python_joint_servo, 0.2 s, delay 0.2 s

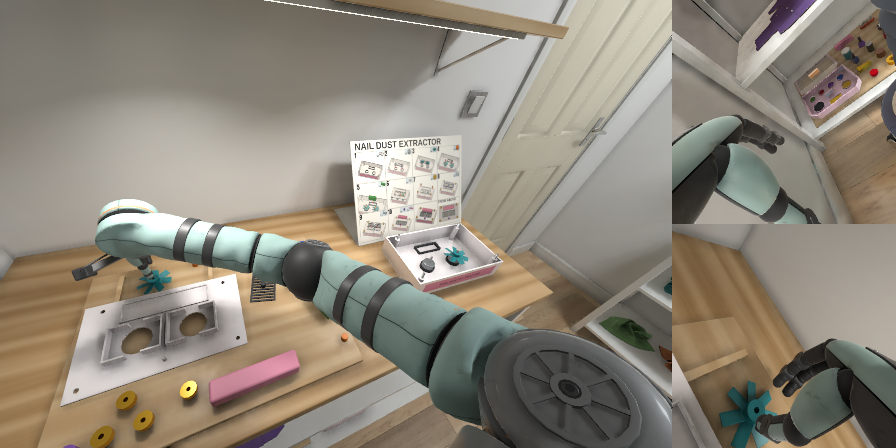R joints 79 13 -48 57 56 -85 73, 666 24 859, 0 0 -100, 100 9 0, 30, tips 13 18 104, 18 60 105, 3 60 105. L joints -37 25 -17 81 39 9 -22, 70 332 469, 0 0 -100, -100 0 0, 81, tips 13 10 103, 18 -89 104, 3 -89 105. Torso joints 195. Base. Head -37 31. Camera 162 -53 1325, 58 -52 -63, -59 -80 11
right.servo_j([1.387, 0.230, -0.844, 1.000, 0.974, -1.487, 1.282])
right.gripper.move(0.030)
right.move_thumb(0.013, 0.018, 0.104)
right.move_index(0.018, 0.060, 0.105)
right.move_middle(0.003, 0.060, 0.105)
left.servo_j([-0.644, 0.436, -0.301, 1.419, 0.682, 0.162, -0.384])
left.gripper.move(0.081)
left.move_thumb(0.013, 0.010, 0.103)
left.move_index(0.018, -0.089, 0.104)
left.move_middle(0.003, -0.089, 0.105)
torso.move(0.195)
base.move(0.000, 0.000, 0.000)
head.move(-0.645, 0.542)

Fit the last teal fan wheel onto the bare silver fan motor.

right.servo_j([1.382, 0.227, -0.847, 0.991, 0.965, -1.471, 1.276])
right.move_thumb(0.013, 0.017, 0.104)
head.move(-0.644, 0.542)
